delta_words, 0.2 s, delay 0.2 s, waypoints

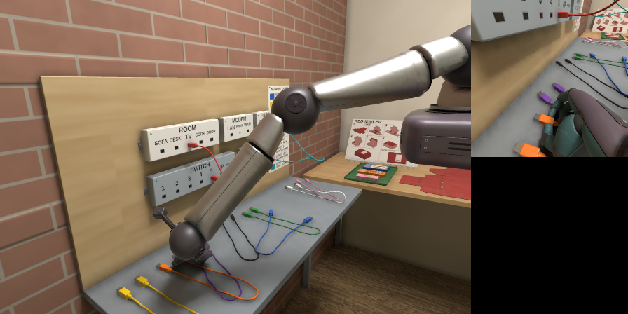R -169 457 675, -51 81 29, 50 0 86, 3, tips 18 34 107, 19 59 109, 6 44 66, -10 40 59, -21 39 54. Base. Camera 1278, -1 24 97, 100 4 0

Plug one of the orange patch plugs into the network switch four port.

R right 2 up 15 near 1 close 2t504526481i506473479m500501496r500501499l500501498 B500500500
